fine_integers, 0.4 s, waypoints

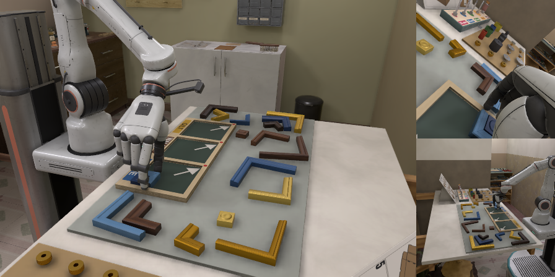R 414 -240 41, 0 -7 -100, 8 -99 7, 40, tips 21 24 177, 21 109 178, 9 61 103, -14 58 88, -31 55 81. Base. Camera 767 -878 472, -28 86 -42, 95 31 0
41378,-24005,4059,30660,1249,26,3971,2112,2395,17657,2116,10860,17774,890,6130,10333,-1393,5750,8835,-3056,5537,8107,0,0,0

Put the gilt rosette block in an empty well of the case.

41502,-24026,6214,30660,1246,27,3852,2107,2681,17656,2117,10602,17774,891,6193,10472,-1399,5713,9343,-2979,5589,8479,-3,2,0
